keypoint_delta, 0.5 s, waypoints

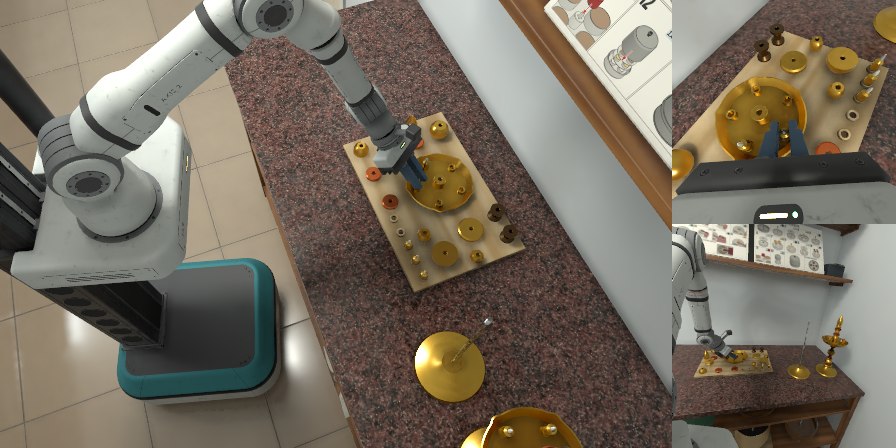R 168 1004 614, 55 75 -37, -55 0 -84, 14. Base. Camera 1060, -2 89 45, 100 2 0

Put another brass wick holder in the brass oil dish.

R500507500497500494504500506 B500500500
